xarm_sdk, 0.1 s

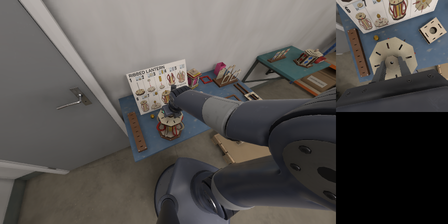R 326 281 202, 24 24 -94, 71 -71 0, 36. Base. Camera 7 179 716, 52 19 -83, 35 -94 0
arm.set_servo_cartesian([326.4, 280.9, 202.5, -179.8, -19.7, 45.1])
arm.set_gripper_position(275)
base.move(0.0, 0.0, 0.0)

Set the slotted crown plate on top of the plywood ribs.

arm.set_servo_cartesian([326.6, 280.6, 197.0, -179.8, -19.7, 45.1])
arm.set_gripper_position(0)
base.move(-0.1, 0.2, 0.0)
